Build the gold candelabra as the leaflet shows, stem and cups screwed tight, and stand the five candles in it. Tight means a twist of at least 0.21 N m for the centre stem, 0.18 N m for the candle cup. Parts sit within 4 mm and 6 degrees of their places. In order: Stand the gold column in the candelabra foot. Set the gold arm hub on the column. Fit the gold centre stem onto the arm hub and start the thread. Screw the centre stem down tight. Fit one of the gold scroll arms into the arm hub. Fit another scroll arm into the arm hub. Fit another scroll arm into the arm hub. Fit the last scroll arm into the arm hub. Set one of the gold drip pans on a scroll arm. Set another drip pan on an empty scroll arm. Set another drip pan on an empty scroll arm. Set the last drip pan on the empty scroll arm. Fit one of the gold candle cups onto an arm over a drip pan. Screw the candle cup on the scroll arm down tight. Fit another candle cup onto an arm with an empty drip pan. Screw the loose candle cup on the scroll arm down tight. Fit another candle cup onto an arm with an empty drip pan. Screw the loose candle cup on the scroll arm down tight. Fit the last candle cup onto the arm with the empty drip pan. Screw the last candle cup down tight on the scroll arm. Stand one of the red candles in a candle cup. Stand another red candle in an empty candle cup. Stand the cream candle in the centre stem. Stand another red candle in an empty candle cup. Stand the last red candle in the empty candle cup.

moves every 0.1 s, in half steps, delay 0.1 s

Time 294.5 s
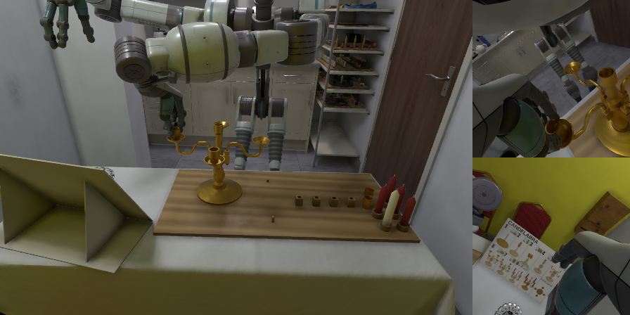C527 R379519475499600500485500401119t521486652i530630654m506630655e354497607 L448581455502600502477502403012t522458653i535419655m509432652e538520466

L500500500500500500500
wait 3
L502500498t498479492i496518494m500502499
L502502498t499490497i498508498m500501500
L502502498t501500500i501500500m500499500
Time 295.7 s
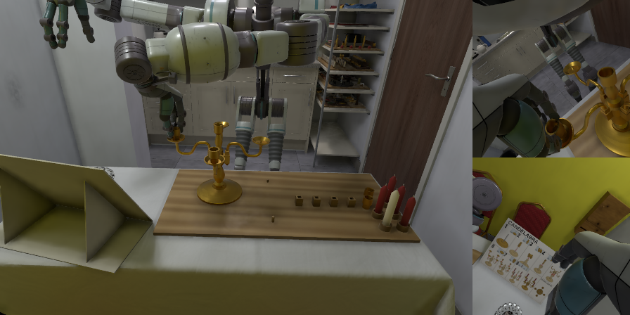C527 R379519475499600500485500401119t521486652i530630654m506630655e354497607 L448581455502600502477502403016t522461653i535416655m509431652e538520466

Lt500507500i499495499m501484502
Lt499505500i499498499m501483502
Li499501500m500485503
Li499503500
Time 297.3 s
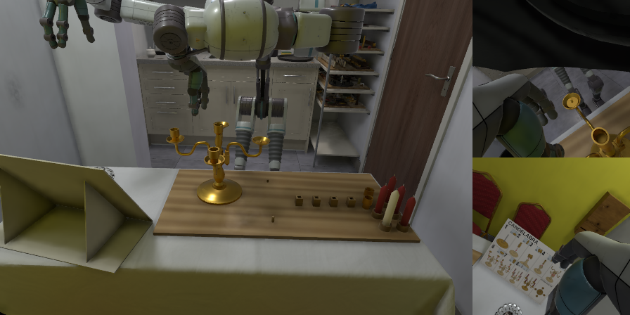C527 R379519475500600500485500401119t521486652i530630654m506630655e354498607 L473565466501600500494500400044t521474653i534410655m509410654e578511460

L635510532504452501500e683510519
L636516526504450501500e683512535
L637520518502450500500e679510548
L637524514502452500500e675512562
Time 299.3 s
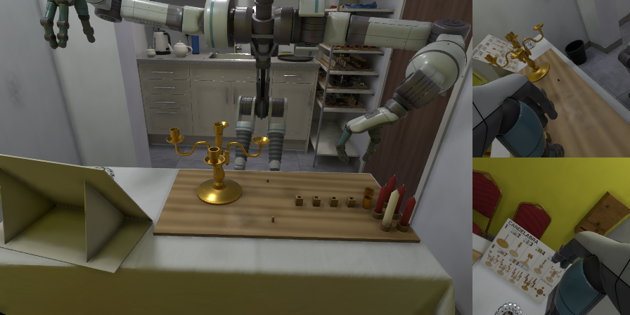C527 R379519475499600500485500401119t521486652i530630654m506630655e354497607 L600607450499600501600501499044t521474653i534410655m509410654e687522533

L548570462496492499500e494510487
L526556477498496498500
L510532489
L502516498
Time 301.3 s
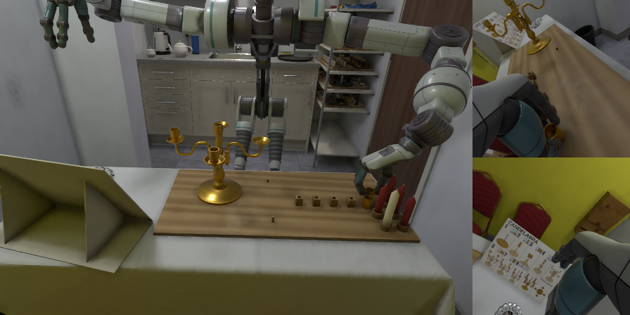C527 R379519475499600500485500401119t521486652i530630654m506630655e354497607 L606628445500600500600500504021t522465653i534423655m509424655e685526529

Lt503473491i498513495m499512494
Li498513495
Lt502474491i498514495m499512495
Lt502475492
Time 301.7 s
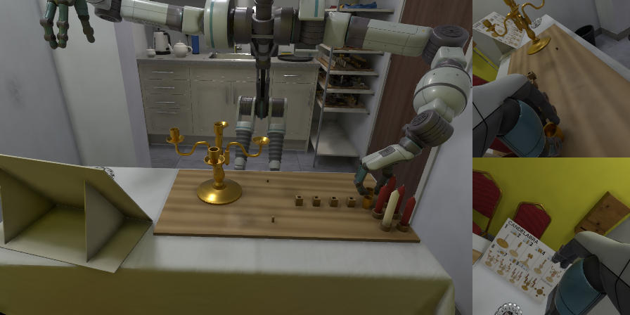C527 R379519475499600500485500401119t521486652i530630654m506630655e354497607 L606628445500600500600500504018t522463652i534424654m509425653e685526529

L500490500
L498472500
L490446501500492500500
L473422504500480500500
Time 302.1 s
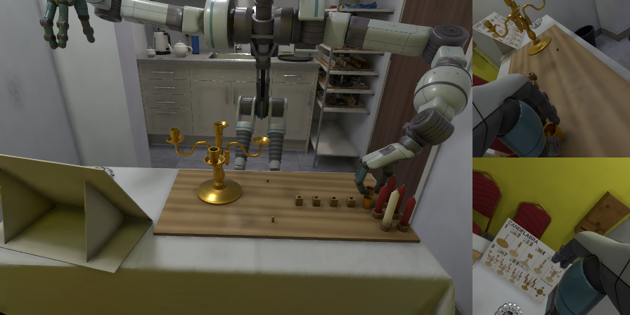C527 R379519475499600500485500401119t521486652i530630654m506630655e354497607 L606623445500600500600500506017t522463652i534424654m508426654e686525531

L457412506500464500500
L445420506500450500500
L441438506502444502500
L443450504500444502500e508480515
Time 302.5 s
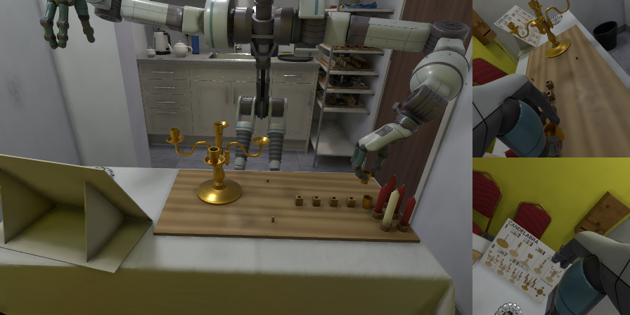C527 R379519475499600500485500401119t521486652i530630654m506630655e354497607 L598609447501600500595499531017t522462652i534424654m508426654e688521537

L445458504500446502500
L445462506500446502500t500475491i497515495
L444464508499446504500
L445466506500448502500
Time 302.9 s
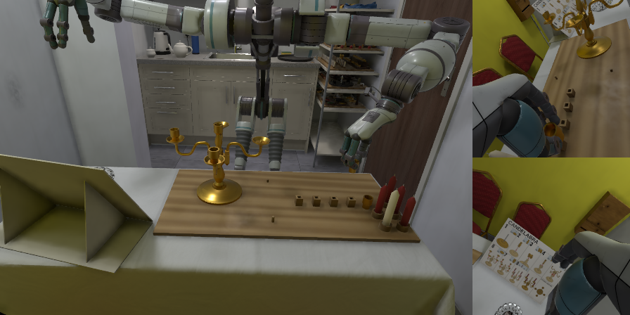C527 R379519475499600500485500401119t521486652i530630654m506630655e354497607 L587601447500600501577500564017t522462652i534424654m508426654e689519537

L443466506500446502500
L439468505500444502500
L437468505500442500500
L435468505500440500500
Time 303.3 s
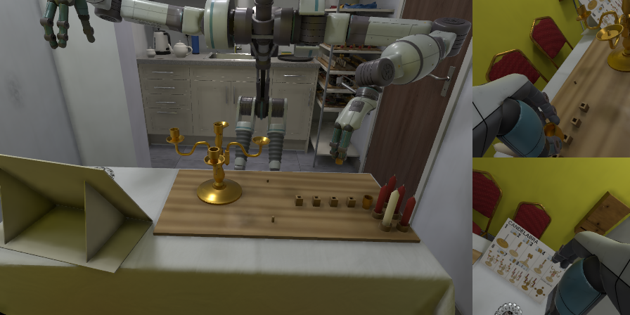C527 R379519475499600500485500401119t521486652i530630654m506630655e354497607 L575594449498600501548501588017t522462652i534424654m508426654e685520529

L433470504500440500500
L432472506500440500500
L432470506502440500500
L434470507502440498500
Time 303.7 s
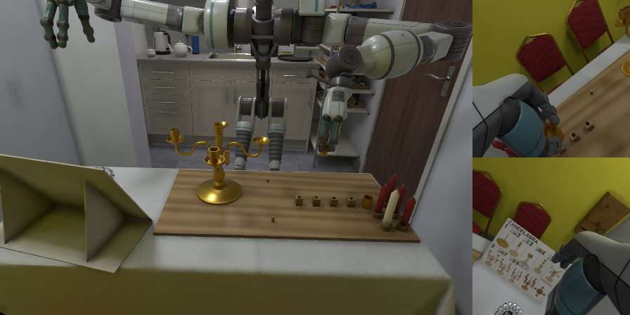C527 R379519475499600500485500401119t521486652i530630654m506630655e354497607 L562588450497600500508501600017t522462652i534424654m508426654e674522510

L432474506502440498500t499476492m501511496e396502380
L432474506502440498500
L430474506504440499500
L430476508507440497500e372490396
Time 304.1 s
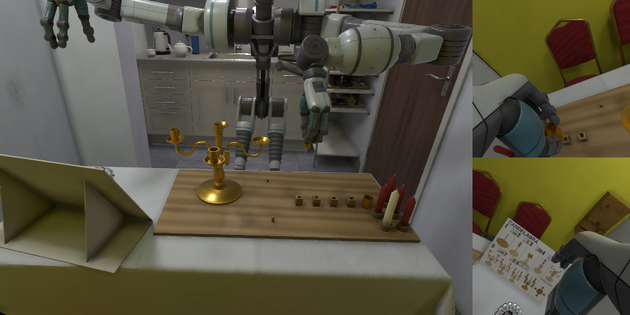C527 R379519475499600500485500401119t521486652i530630654m506630655e354497607 L547581451495600499462499593017t521462652i534424654m509425654e654523489

L430478508507440497500e366460404
L426476507505440497500e365438414
L422474507504440499500e363432426
L412472509504448499500e357420439
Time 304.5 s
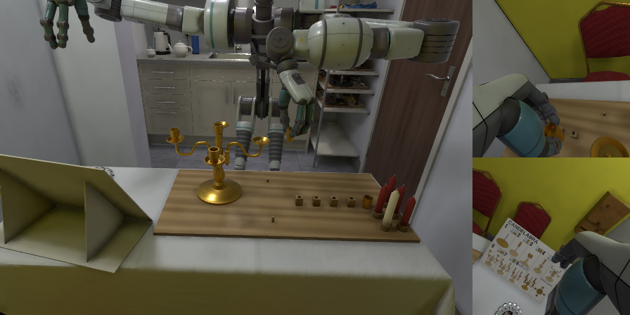C527 R379519475499600500485500401119t521486652i530630654m506630655e354496607 L533576452494600499428497569017t521462652i534424654m509425654e629513472

L407476511505458497500e360408451
L422486509505474497500e387414469
L449506507504486499500e425438485
L478506501e464462497
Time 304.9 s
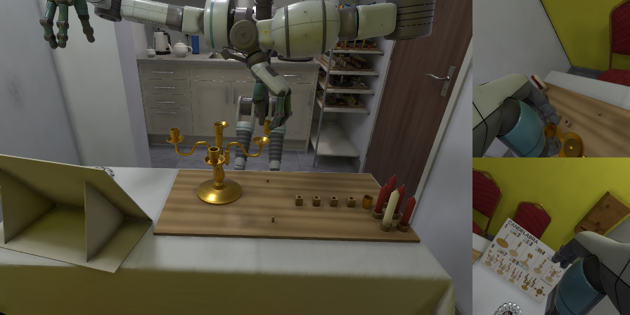C527 R378520475499600500485500401119t521486652i530630654m506630655e354497607 L519574454496600500415497553017t521462652i534424654m509425654e607498465

hold
L502500500
hold
hold
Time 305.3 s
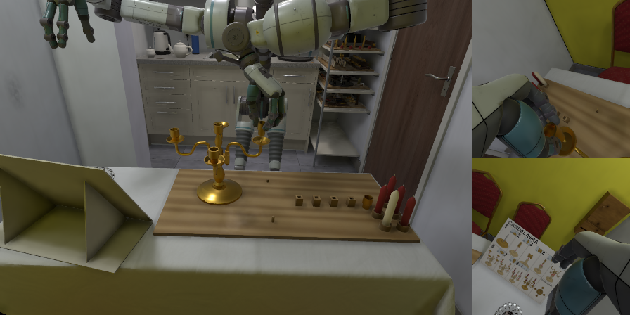C527 R379519475499600500485500401119t521486652i530630654m506630655e354497607 L517574454495600500415496552017t521462652i534424654m509425654e605496465

hold
L500504500498500498500e490484501
L500506500499500496500e486478500
L500508502499500496500t502475492m499512495e480472501
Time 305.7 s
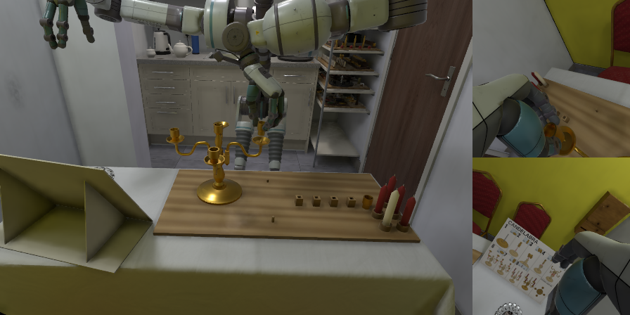C527 R379519475499600500485500401119t521486652i530630654m506630655e354497607 L517575454496600500415497552017t521462652i534424654m509425654e604494465

L498508502498500498500e482476501
L498510502498500498500e484474502
L500508500e488476502
L500504498e490476503
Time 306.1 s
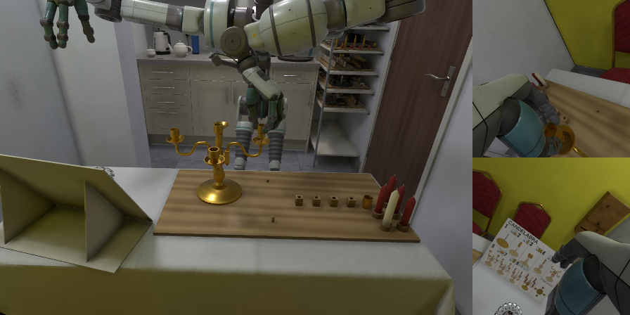C527 R379519475499600500485500401119t521486652i530630654m506630654e354497607 L516577454498600499415499552017t521462653i534424654m509425654e600488465

L502510500e492484503
L500508500e490484503
L500512500e492492501
L500512500e492490501
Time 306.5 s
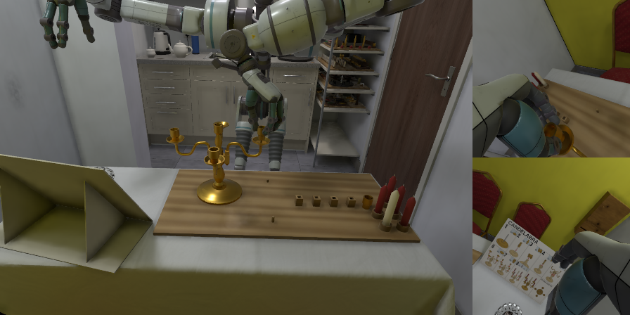C527 R379519475499600500485500401119t521486652i530630654m506630655e354497607 L517579454499600499415499552017t521462653i534424654m509425654e599486466

L500508500e490488499
L500504500e487480504
Le493484503
hold
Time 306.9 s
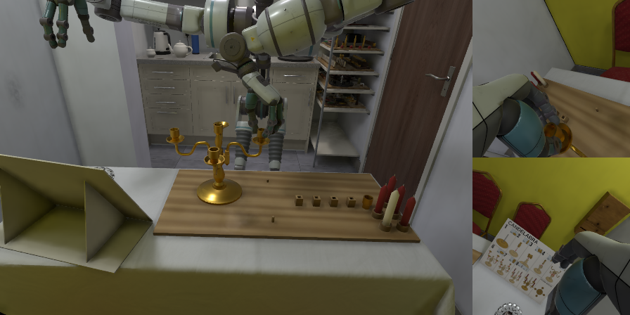C527 R379520475499600500485500401119t521486652i530630654m506630655e354497607 L517581454499600499415499552017t521462652i534424654m509425654e597483466

R500498498 L498500498
hold
hold
hold
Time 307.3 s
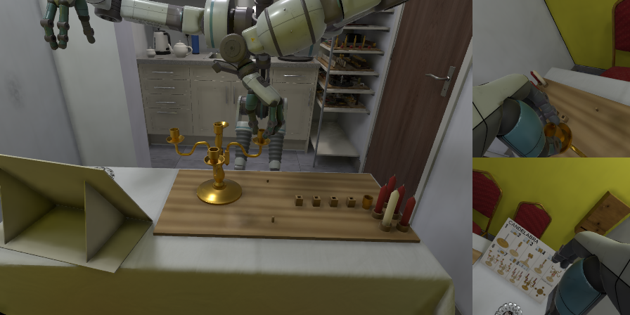C527 R379520475499600500485500401119t521486652i530630654m506630655e354497607 L517581454498600499415499552017t521462653i534424654m509425654e597483466

hold
hold
L500500502500514502500
L500500502500532502500
L500500500500568502500
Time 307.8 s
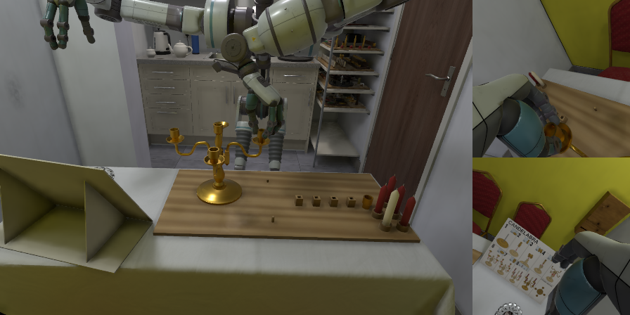C527 R379520474499600500485500401119t521486652i530630654m506630655e354497607 L517581454498600499420499560017t522462653i534424654m509425654e599482467

L500500500498598502500e577484525
L500500502498616502500
L499500504496620501500e619492544
L500500502496620501500e630500551
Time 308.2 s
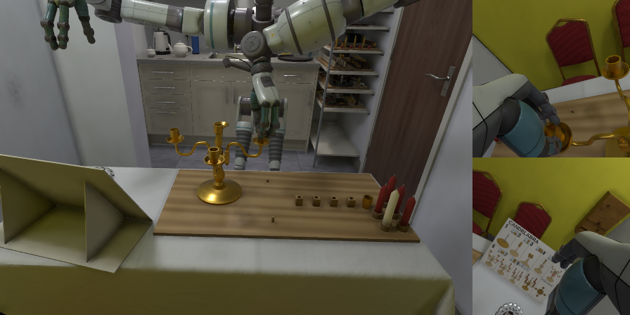C527 R379520475499600500485500401119t521486652i530630654m506630655e354498607 L517581454498600500480500598017t522462653i534424654m509425654e617480473

L502502502496620501500e627502559
R498502500 L502502502498612502500
L502500502497606504500e587498553
L500500500499590504500
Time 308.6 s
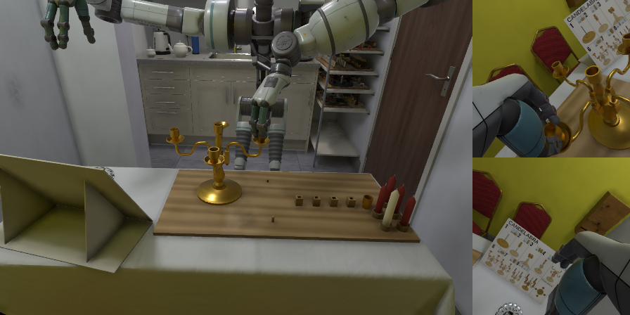C527 R379520475499600500485500401119t521486652i530630654m506630655e354498607 L517581454498600499562502579017t522462653i534424654m509425654e638479483

L500500500499570504500
L500502500500556502500
L500502500500552500500e480444511
L500500500500550500500
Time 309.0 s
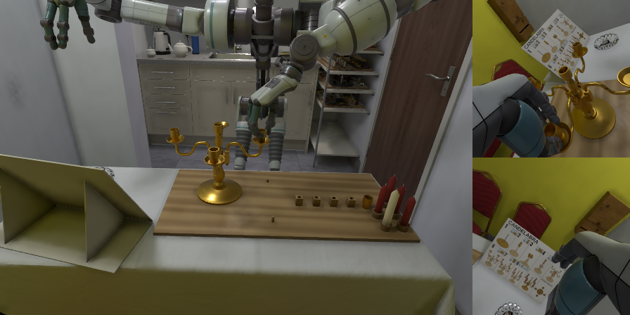C527 R379520475499600500485500401119t521486652i530630654m506630655e354498607 L517581454497600499586503552017t522462653i534424654m509425654e639472487

L500500498500544500500e461440504
L501500496500536500500e488488498
L501502496500534500500
L500504498500534500500e544584488
